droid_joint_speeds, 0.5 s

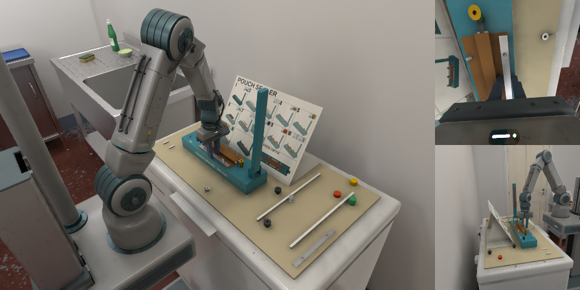R joints -1 27 22 124 -18 33 -54, 444 144 78, 0 1 -100, -100 -1 0, 21. Torso joints 552. Base. Camera -73 -601 764, 48 66 -58, 78 -62 -6

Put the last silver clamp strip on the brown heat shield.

[0.12, -0.19, 0.04, 0.09, 0.13, 0.08, -0.02, 0.81, 0.000, 0.000, 0.000, 0.000]
